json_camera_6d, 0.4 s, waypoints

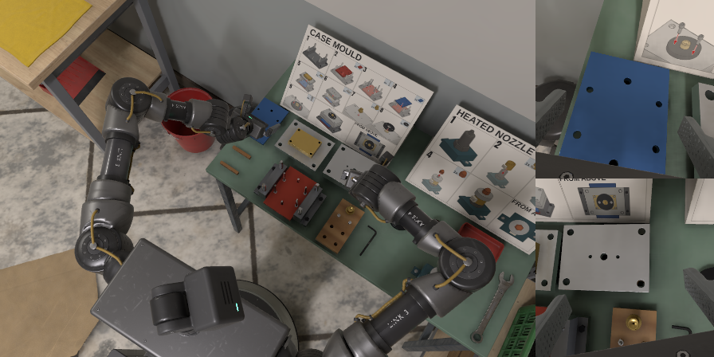R 280 4 1252, 19 -12 97, 94 31 -15, 110. L -18 -201 1475, 44 -29 85, 81 53 -23, 110. Base. Camera 1347, -2 -37 -93
{"right": {"position": [0.280, 0.004, 1.252], "rotation": [0.287, -0.943, -0.171, 0.938, 0.313, -0.147], "gripper": 0.110}, "left": {"position": [-0.018, -0.201, 1.475], "rotation": [0.388, -0.793, -0.471, 0.812, 0.535, -0.232], "gripper": 0.110}, "base": [0.000, 0.000, 0.000]}

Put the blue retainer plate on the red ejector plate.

{"right": {"position": [0.280, 0.004, 1.252], "rotation": [0.286, -0.943, -0.171, 0.939, 0.312, -0.147], "gripper": 0.110}, "left": {"position": [-0.015, -0.197, 1.497], "rotation": [0.388, -0.793, -0.471, 0.813, 0.535, -0.232], "gripper": 0.110}, "base": [0.000, 0.000, 0.000]}
